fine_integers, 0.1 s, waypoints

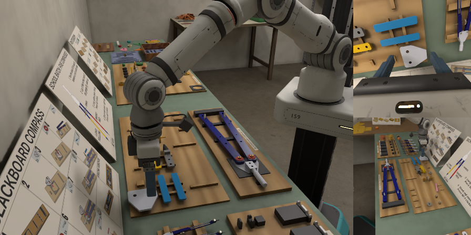R 707 -244 67, 0 1 -100, 76 65 1, 82. Base. Camera 1147 132 511, -74 -50 -44, -55 83 -1
70659,-24387,6740,-13199,-28507,-122,8207,0,0,0

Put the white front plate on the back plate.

72384,-25565,5372,-11698,-29161,-75,8207,-1,0,-2
